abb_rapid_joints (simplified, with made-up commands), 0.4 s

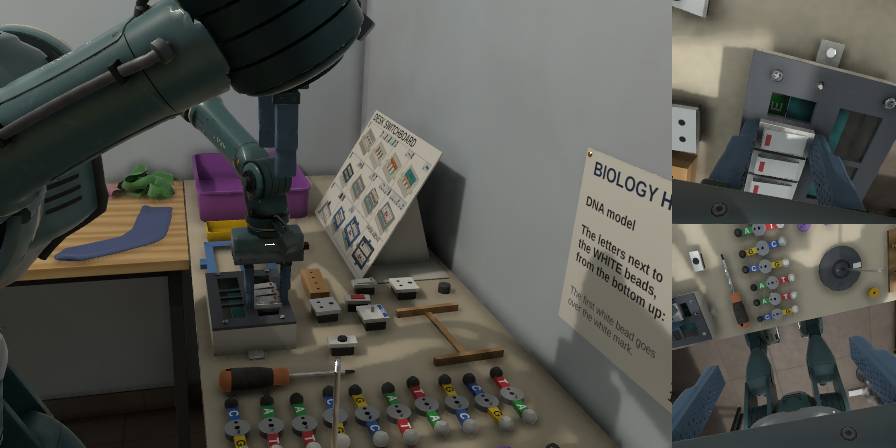R joints 120 25 -87 106 -59 97 -96, 349 -50 389, 0 0 -100, 0 -100 0, 110. L joints 86 56 -112 117 -104 69 -25, 380 234 64, 0 1 -100, -100 -1 0, 45. Torso joints 408. Base. Camera 244 -726 562, 23 91 -35, 97 -24 4
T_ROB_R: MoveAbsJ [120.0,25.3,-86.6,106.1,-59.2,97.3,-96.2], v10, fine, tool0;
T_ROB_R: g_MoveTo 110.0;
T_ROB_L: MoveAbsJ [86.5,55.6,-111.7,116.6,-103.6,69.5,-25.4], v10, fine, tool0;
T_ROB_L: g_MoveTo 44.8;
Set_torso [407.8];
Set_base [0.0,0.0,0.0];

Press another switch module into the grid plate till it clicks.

T_ROB_R: MoveAbsJ [119.9,25.2,-86.7,106.2,-59.3,97.3,-96.2], v10, fine, tool0;
T_ROB_L: MoveAbsJ [86.5,55.7,-111.6,116.9,-103.8,69.3,-25.2], v10, fine, tool0;
T_ROB_L: g_MoveTo 59.8;
Set_base [-0.2,0.1,0.0];
